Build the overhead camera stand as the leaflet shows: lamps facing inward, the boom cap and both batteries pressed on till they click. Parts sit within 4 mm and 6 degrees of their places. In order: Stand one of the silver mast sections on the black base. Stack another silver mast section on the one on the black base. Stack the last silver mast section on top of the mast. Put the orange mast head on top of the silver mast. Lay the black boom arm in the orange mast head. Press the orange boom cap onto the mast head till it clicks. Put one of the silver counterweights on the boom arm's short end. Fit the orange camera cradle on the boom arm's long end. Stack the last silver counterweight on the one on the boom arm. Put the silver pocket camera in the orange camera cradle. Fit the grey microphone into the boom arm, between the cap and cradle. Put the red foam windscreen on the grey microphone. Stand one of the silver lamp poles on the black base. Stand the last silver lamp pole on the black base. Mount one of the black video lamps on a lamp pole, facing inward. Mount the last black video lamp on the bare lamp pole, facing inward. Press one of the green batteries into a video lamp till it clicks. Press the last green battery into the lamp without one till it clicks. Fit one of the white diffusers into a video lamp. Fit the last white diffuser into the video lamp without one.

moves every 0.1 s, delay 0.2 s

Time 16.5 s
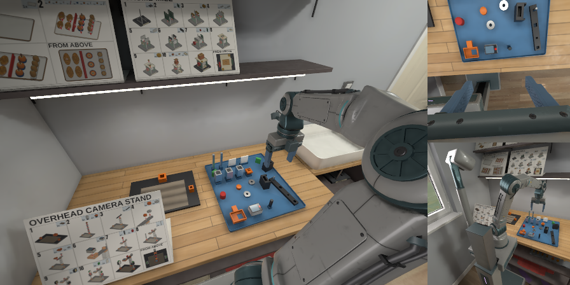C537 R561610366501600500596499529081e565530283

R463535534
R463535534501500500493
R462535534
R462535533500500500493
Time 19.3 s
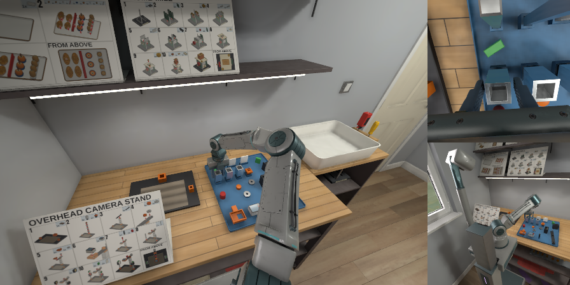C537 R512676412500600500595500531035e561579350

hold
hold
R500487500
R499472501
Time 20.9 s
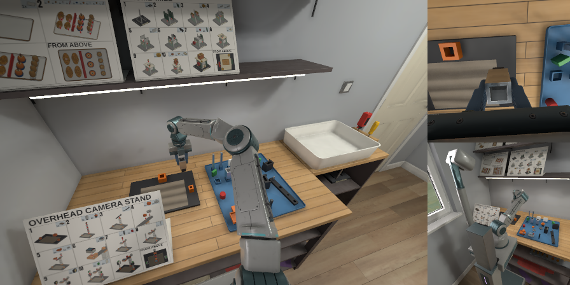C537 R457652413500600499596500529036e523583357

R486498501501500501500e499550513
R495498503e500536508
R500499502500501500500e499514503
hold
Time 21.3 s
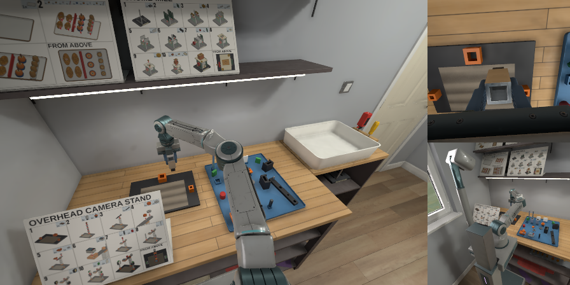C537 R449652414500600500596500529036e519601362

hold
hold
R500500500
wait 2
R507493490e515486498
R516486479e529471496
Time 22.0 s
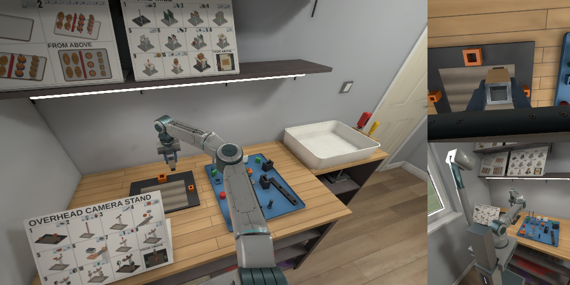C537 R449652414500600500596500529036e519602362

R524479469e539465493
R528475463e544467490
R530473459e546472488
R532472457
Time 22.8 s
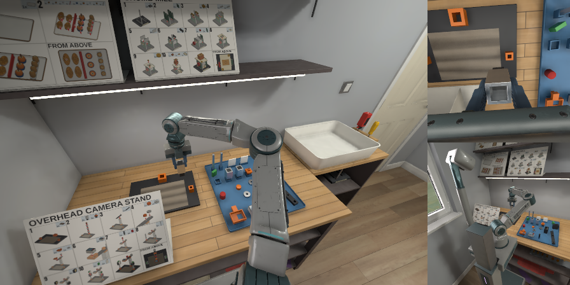C537 R470635386500600500596500529036e553577352

R533472457e538481473
R533472457e536482471
R532472457499500500500e535484470
R532472457e533487468
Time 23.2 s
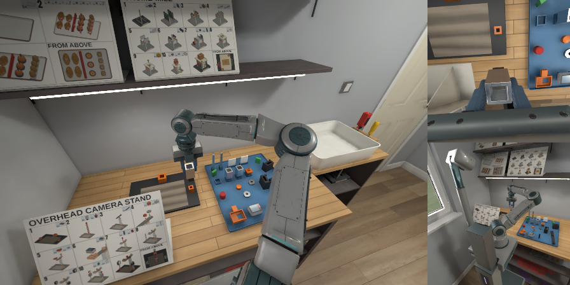C537 R485622365500600501596500529036e570569340

R531473458e531490468
R529475460e529493470
R525479467e524496475
R519484475e518498482
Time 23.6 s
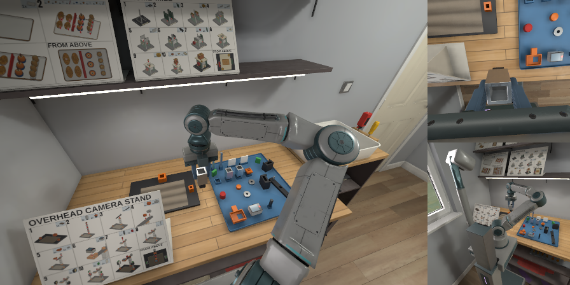C537 R497611349500600501596500529036e584564326

R510491487e509499490
R503496496e503500497
R500499500500500500500
hold
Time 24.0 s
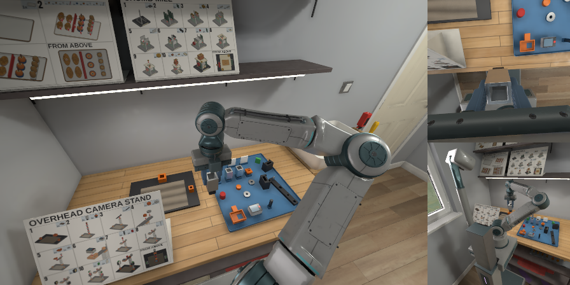C537 R503606340500600500596500529036e588564321

hold
R500498500
R501496499
R503493499500501500500e501492490
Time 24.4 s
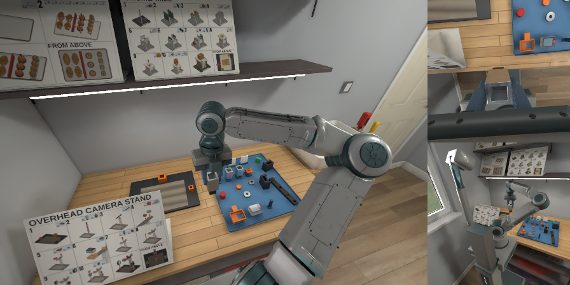C537 R503606340500600500596500529036e588564321

R504489498e501487484
R505486497500501500500e501485481
R506484496500502500500e500482477
R506482496e498479472
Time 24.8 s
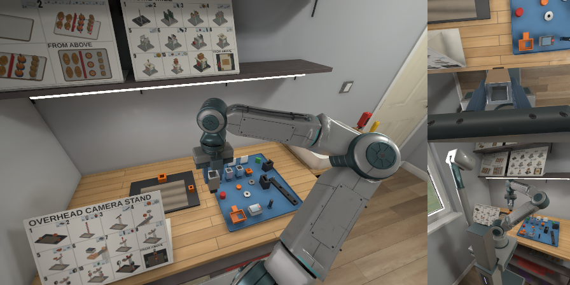C537 R504603339500600500596500528036e589559315

R505480495500501500500e495476468
R503479494500501500500e492474465
R501479493e489473463
R499481493500501499500e484474462
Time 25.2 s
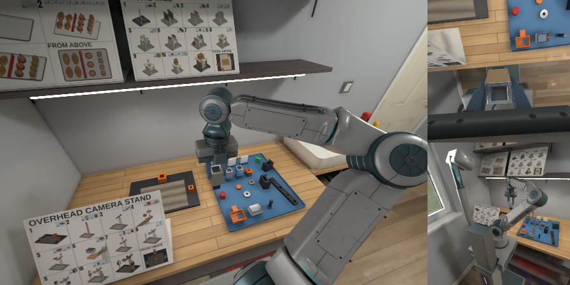C537 R507595337500600500597500526036e587549302

R497482493e480474461
R493484494e476474461
R491487496e472476463
R489491498e468478466
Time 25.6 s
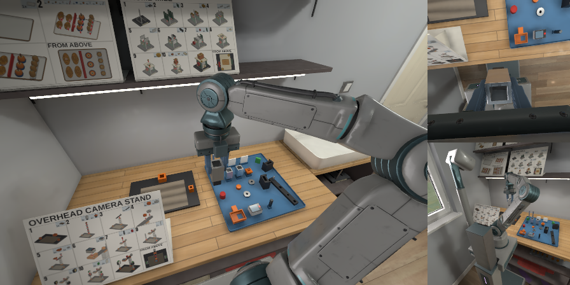C537 R506587334500600500597500525036e579537285

R487494500500499500500e466481470
R486497502e464483475
R486500505500499500500e463486479
R485504507e463488484
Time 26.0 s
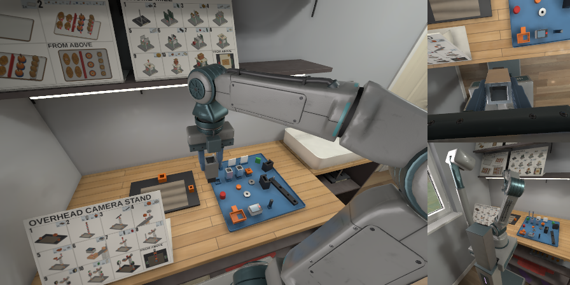C537 R501583333500600500597500526036e563529272

R485507509500499500500e464490489
R486509512501498500500e465492494
R487512515e466494499
R488515516500499500500e468496504
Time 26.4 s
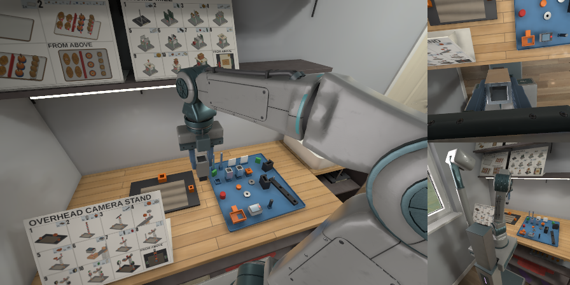C537 R494586337500600500596500527036e547524267

R489517518500499500500e471497508
R491519519500499500500e474499510
R493521519e476500513
R495522520501499500500e479500515
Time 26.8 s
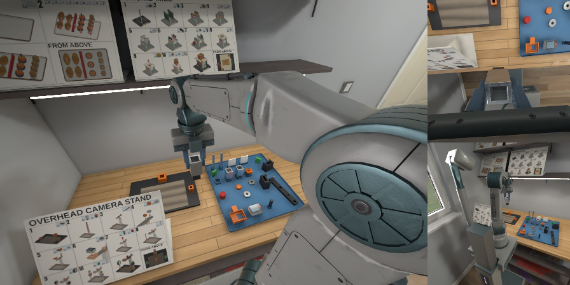C537 R489593345500600500596500529036e534523270

R497523521
R499523520
R499523519
R501522519
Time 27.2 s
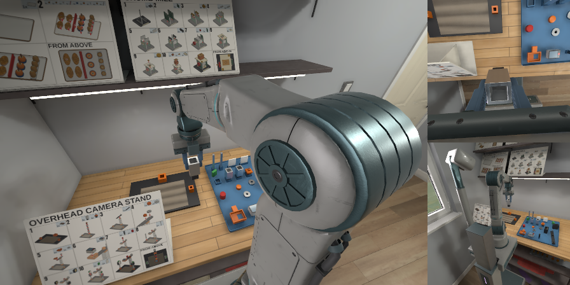C537 R487604354500600500595500530036e526523278

R502521518e493504520
R503520516500501500500e497504519
R505518514
R503516511
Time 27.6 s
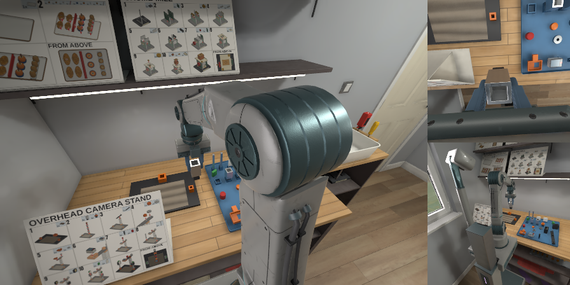C537 R487614362500600500595500530036e522525286

R502512508
R502508506
R502504504
hold
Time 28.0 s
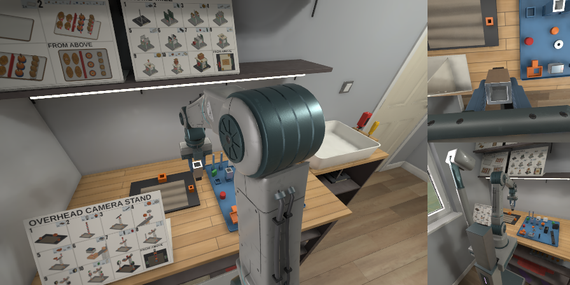C537 R489620366500600500596500529036e520526291

R500500500
hold
hold
R491506507
R482512515500501500500e491507522
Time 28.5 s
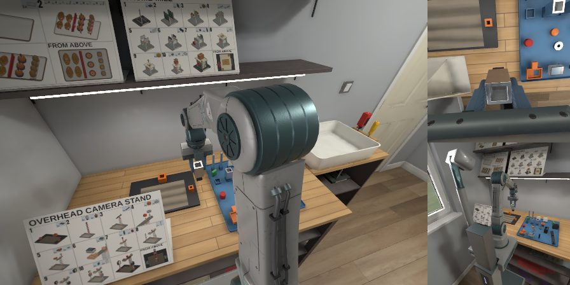C537 R489621367500600500596500529036e520526291

R472519523
R467523528
R462526530
R460527531
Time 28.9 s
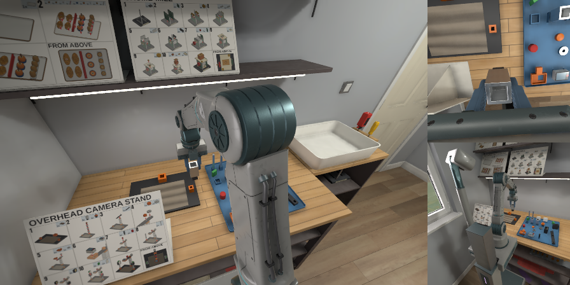C537 R480628374500600500596500528036e513531304

R460527532
R461527532
R461527532
R461527533
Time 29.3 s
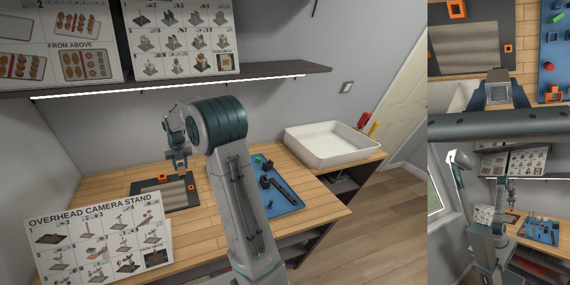C537 R463640388500600499596500528036e501544321

R460527533
R460527532
R462526531
R465523529
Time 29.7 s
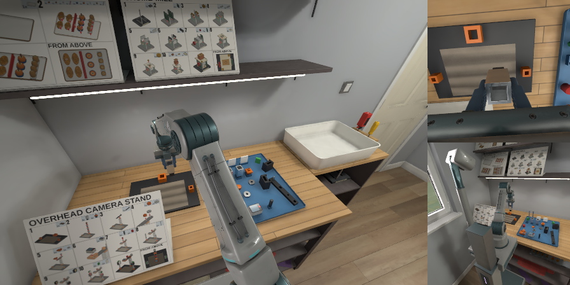C537 R446652402500600499596500528036e489563334

R472518524
R479513517
R489507509
hold
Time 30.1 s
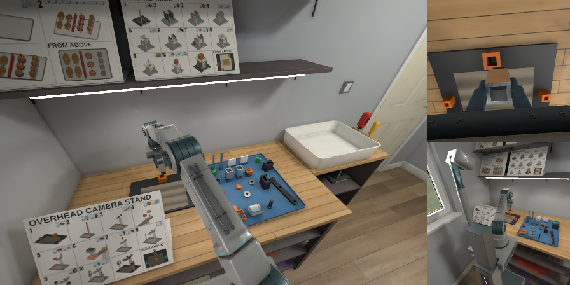C537 R432662413500600500596500528036e481585342

hold
hold
hold
hold
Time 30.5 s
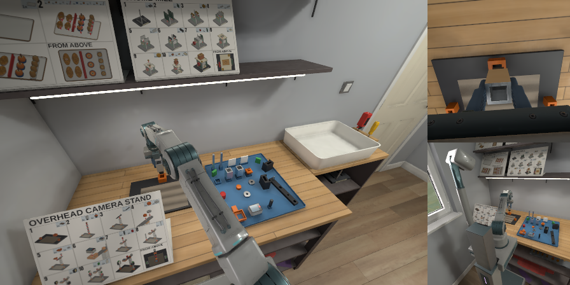C537 R430663414500600500596500528036e480587343

R500500499
R500502499
R500504500
R499504500
R499504499
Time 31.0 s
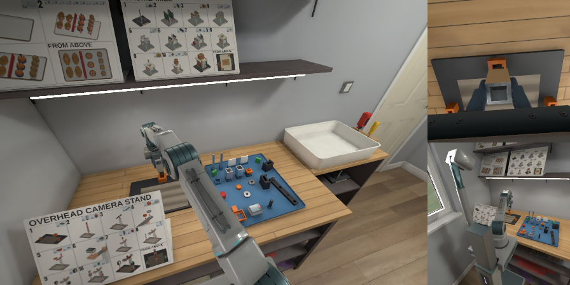C537 R430664414500600500596500528036e480587343

R499504499500501500500
R500504499
R500504499
R499504499
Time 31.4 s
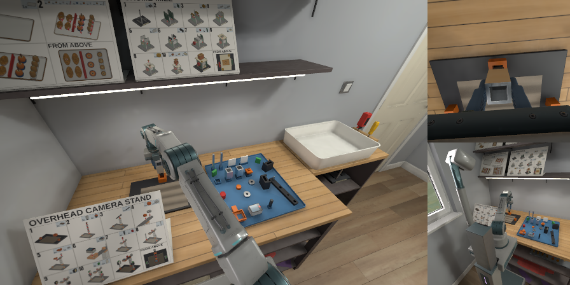C537 R430666414500600500596500527036e479588343

R499505499
R499505500
R500504500
R500504500
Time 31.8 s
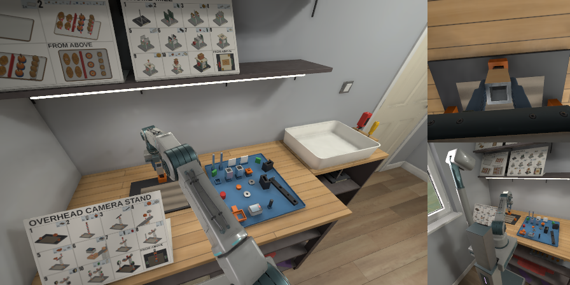C537 R430669414500600500596500527036e479589343

R500504500
R500505500
R500505500
R500505500
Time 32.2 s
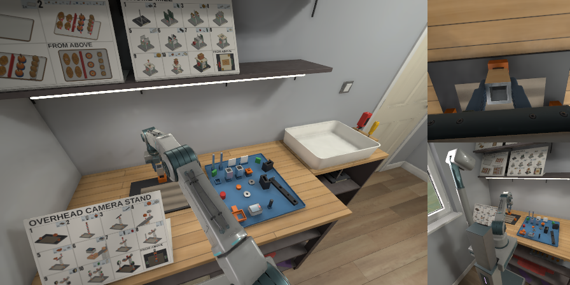C537 R430671414500600500596500527036e479590344

R500505500
R500505500
R500505500
R500505500
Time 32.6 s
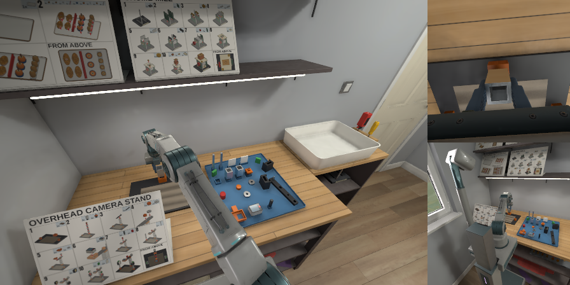C537 R430674414500600500596500527036e479591344

R500504501
R500504501
R500505500
R500504500
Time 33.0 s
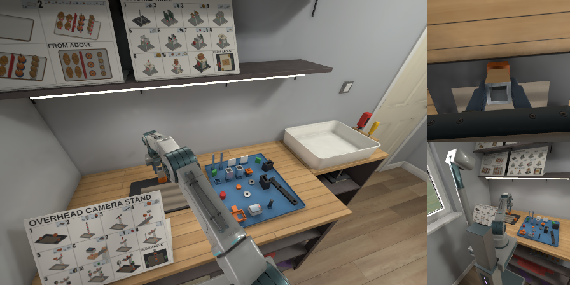C537 R430676414500600500596500528036e478593344

hold
hold
R500501500500500500511
hold
hold
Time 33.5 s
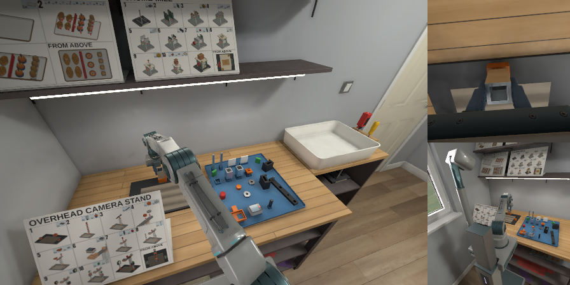C537 R430676414500600500596500527036e478593344

hold
hold
hold
R500486500
R502472500
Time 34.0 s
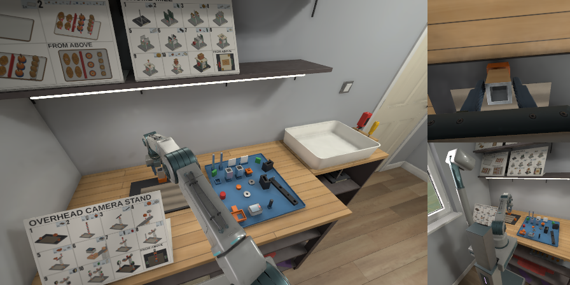C537 R430677414500600500596500527047e478593344

R510461500
R522460500501500500500
R540470502502500501500
R556485502502500501500
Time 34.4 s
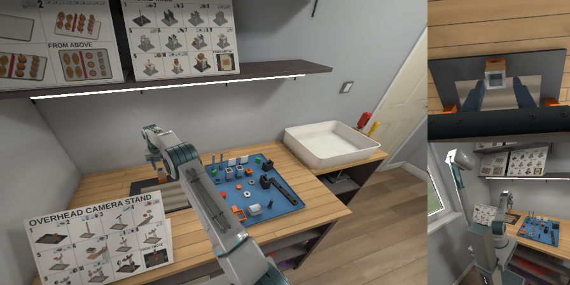C537 R434662414500600501596500527047e482582342

R563494502502500501500
R563497502502499500500
R563497501502499500500
R563497502502500500500
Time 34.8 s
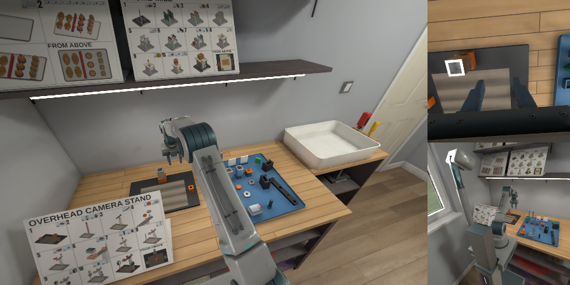C537 R460658415499600504596500528047e497564339

R563496502502500501500
R562497502502500501500
R562497502502500500500
R563496502503499500503
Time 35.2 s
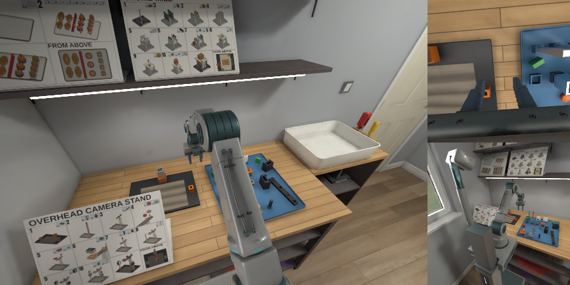C537 R487656416497600508596501528047e511554337

R563496502
R562498502502500501500
R554508502502500501500
R544518502502500500500
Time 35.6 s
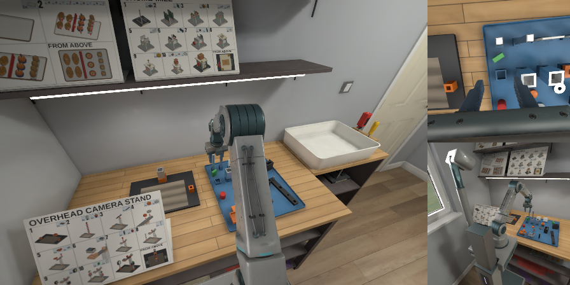C537 R518655417496599512596500529050e525550335

R525524501
R509524501
R501515500
hold
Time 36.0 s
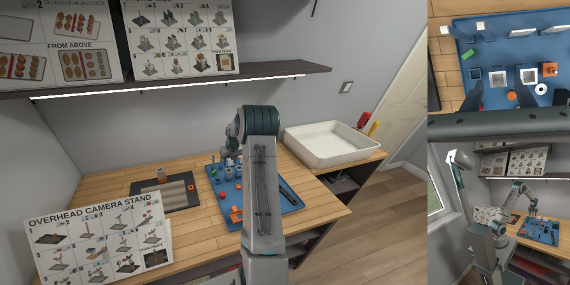C537 R527664417496599513596500529050e532553338

hold
hold
R498508498
R498516497500499500500
